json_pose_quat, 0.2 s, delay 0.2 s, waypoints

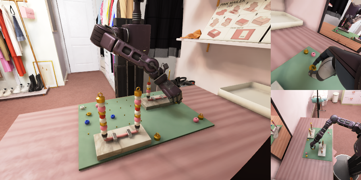R 587 -39 78, -7 41 -91, 98 18 0, 9, tips 13 23 104, 13 53 106, 6 37 56, -8 34 50, -18 33 45. Base. Camera 992 -435 370, -83 38 -41, 41 91 1
{"arm": {"position": [0.587, -0.039, 0.078], "rotation": [0.163, -0.625, -0.751, -0.136], "gripper": 0.009, "thumb": [0.013, 0.023, 0.104], "index": [0.013, 0.053, 0.106], "middle": [0.006, 0.037, 0.056], "ring": [-0.008, 0.034, 0.050], "little": [-0.018, 0.033, 0.045]}, "base": [0.000, 0.000, 0.000]}

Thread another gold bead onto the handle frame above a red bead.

{"arm": {"position": [0.533, -0.027, 0.172], "rotation": [0.149, -0.706, -0.676, -0.153], "gripper": 0.000, "thumb": [0.013, 0.031, 0.103], "index": [0.014, 0.045, 0.103], "ring": [-0.008, 0.036, 0.049], "little": [-0.017, 0.034, 0.045]}}
